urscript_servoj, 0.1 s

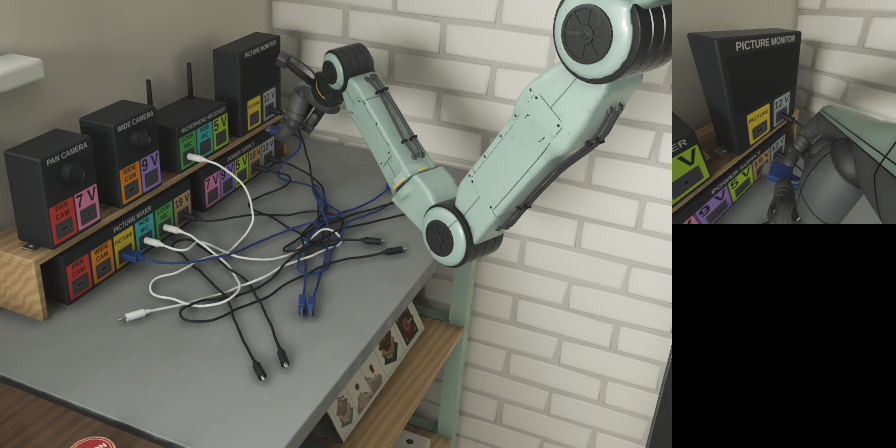R joints 26 25 104 -7 -80 53, 700 -286 124, 51 17 -84, 35 -94 2, 5, tips 22 39 128, 24 73 130, 8 54 76, -13 52 68. Torso joints 581. Base. Camera -47 1004 707, 39 -80 -46, -90 -45 2
servoj([0.4508, 0.4318, 1.8132, -0.1206, -1.4045, 0.9189])
rq_move(244)
set_thumb([0.022, 0.039, 0.128])
set_index([0.024, 0.073, 0.130])
set_middle([0.008, 0.054, 0.076])
set_ring([-0.013, 0.052, 0.068])
set_torso([0.581])
set_base([0.000, 0.000, 0.0000])

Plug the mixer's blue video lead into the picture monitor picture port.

servoj([0.4044, 0.4685, 1.7655, -0.3064, -1.4345, 1.0983])
rq_move(255)
set_thumb([0.026, 0.066, 0.112])
set_index([0.030, 0.046, 0.113])
set_middle([0.008, 0.054, 0.077])
set_base([0.000, 0.000, -0.0002])
